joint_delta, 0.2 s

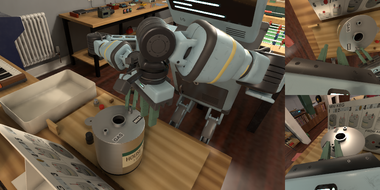R joints 119 59 -84 142 -153 57 -108, 510 -120 1023, 82 48 -32, 51 -86 1, 14. L joints 147 -4 -92 42 -70 106 -157, 588 -1 1100, 0 1 -100, -42 -91 -1, 30. Torso joints 342. Base. Camera 889 169 1432, -67 -43 -61, -57 82 5

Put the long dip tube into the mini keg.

R496496499501494504503512 L500501500501500500500500 B500500500
